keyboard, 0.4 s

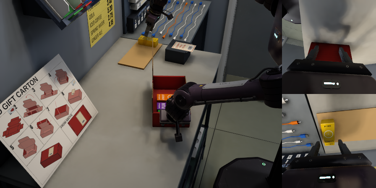R 38 800 1661, -28 95 12, -38 0 -92, 62. L 122 852 948, 2 82 57, -100 0 3, 69. Base. Camera 891, 0 60 80, 100 1 0

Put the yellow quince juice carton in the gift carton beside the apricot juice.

R> f8 s1
